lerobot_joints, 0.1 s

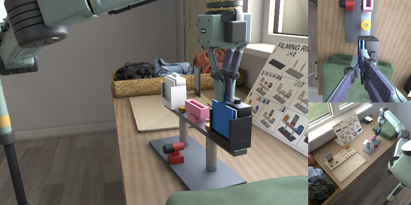R joints 74 105 -82 61 -80 104 -109, 695 -417 224, 0 1 -100, 99 15 1, 2. Torso joints 602. Base. Camera 464 -927 376, 17 94 -29, 98 -19 -5
{"j1.pos": 73.6, "j2.pos": 105.0, "j3.pos": -82.2, "j4.pos": 61.1, "j5.pos": -79.6, "j6.pos": 103.7, "j7.pos": -109.0, "grip.pos": 2, "t1.pos": 602.2, "forward.pos": 0.0, "left.pos": 0.0, "turn_left.pos": 0.0}

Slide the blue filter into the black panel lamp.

{"j1.pos": 73.9, "j2.pos": 104.6, "j3.pos": -82.4, "j4.pos": 61.6, "j5.pos": -79.8, "j6.pos": 103.3, "j7.pos": -108.8, "grip.pos": 0, "t1.pos": 602.2, "forward.pos": 0.1, "left.pos": -0.1, "turn_left.pos": 0.0}
